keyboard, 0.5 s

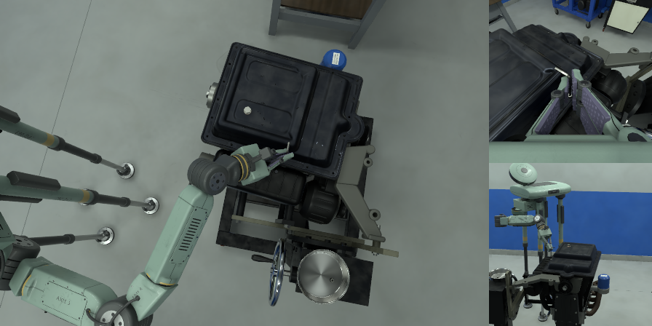R 100 854 167, 74 60 30, 38 0 -93, 4. Camera 1885, 0 99 17, 100 0 0

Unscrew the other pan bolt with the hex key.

> d1 r1 w6 e49 l1 x4
